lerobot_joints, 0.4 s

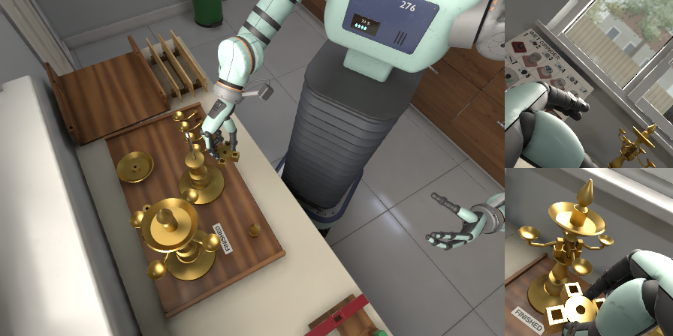R joints 40 22 -11 115 61 -126 107, 535 -158 274, 17 37 -91, 91 -42 0, 14, tips 13 20 105, 12 57 105, 5 37 53. L joints -2 74 -25 106 20 42 107, 415 292 249, 17 -98 9, -98 -18 -9, 81, tips 13 10 103, 18 -89 104, 3 -89 105. Torso joints 285. Camera 807 70 829, -43 -24 -87, -53 85 2
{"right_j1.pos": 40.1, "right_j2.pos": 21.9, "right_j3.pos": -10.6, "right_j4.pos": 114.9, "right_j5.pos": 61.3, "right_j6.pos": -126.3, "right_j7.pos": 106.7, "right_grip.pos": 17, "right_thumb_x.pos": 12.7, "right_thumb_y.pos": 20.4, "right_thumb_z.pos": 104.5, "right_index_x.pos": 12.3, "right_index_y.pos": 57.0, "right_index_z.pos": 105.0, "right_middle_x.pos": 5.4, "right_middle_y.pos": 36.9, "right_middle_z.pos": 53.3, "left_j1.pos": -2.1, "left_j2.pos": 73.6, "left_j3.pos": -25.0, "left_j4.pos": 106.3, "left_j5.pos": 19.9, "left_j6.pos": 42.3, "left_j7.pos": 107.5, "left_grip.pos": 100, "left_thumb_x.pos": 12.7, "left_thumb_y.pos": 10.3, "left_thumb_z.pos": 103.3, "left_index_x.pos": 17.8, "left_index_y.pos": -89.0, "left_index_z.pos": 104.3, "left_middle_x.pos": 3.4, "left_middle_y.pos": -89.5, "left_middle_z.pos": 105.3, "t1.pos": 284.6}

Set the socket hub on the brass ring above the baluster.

{"right_j1.pos": 44.0, "right_j2.pos": 31.0, "right_j3.pos": 1.5, "right_j4.pos": 110.6, "right_j5.pos": 84.6, "right_j6.pos": -126.2, "right_j7.pos": 89.1, "right_grip.pos": 0, "right_thumb_x.pos": 13.8, "right_thumb_y.pos": 31.0, "right_thumb_z.pos": 102.3, "right_index_x.pos": 14.0, "right_index_y.pos": 46.2, "right_index_z.pos": 102.5, "right_middle_x.pos": 5.3, "right_middle_y.pos": 36.9, "right_middle_z.pos": 53.2, "left_j1.pos": -2.2, "left_j2.pos": 73.7, "left_j3.pos": -24.9, "left_j4.pos": 106.4, "left_j5.pos": 19.9, "left_j6.pos": 42.3, "left_j7.pos": 107.5, "left_grip.pos": 100, "left_thumb_x.pos": 12.7, "left_thumb_y.pos": 10.2, "left_thumb_z.pos": 103.3, "left_index_x.pos": 17.8, "left_index_y.pos": -89.0, "left_index_z.pos": 104.3, "left_middle_x.pos": 3.4, "left_middle_y.pos": -89.4, "left_middle_z.pos": 105.3, "t1.pos": 284.7}
